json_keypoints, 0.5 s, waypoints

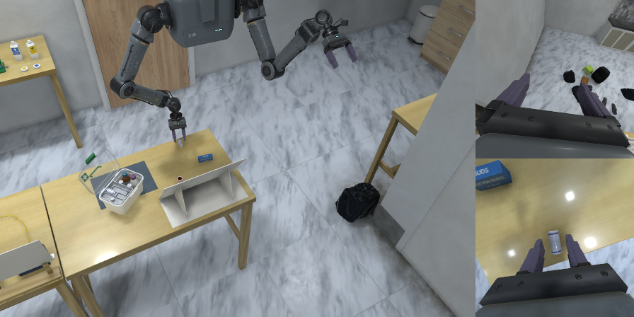R 109 -188 843, 34 -4 -94, -13 -99 0, 44. L 573 443 1502, 86 8 -50, 9 -100 0, 94. Base. Camera 1688 -587 2465, -60 30 -74, 41 91 3
{"right": {"points": [67.9, -183.4, 956.2, 112.8, -156.6, 843.5, 104.7, -219.9, 843.3]}, "left": {"points": [469.1, 433.4, 1561.5, 577.8, 385.8, 1501.9, 567.8, 499.3, 1501.8]}, "base": [0.0, 0.0, 0.000]}

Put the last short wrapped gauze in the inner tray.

{"right": {"points": [71.6, -183.2, 936.4, 116.4, -156.3, 823.8, 108.3, -219.5, 823.5]}, "left": {"points": [468.8, 433.7, 1561.5, 577.5, 386.0, 1501.9, 567.5, 499.6, 1501.8]}, "base": [0.1, 0.0, 0.000]}
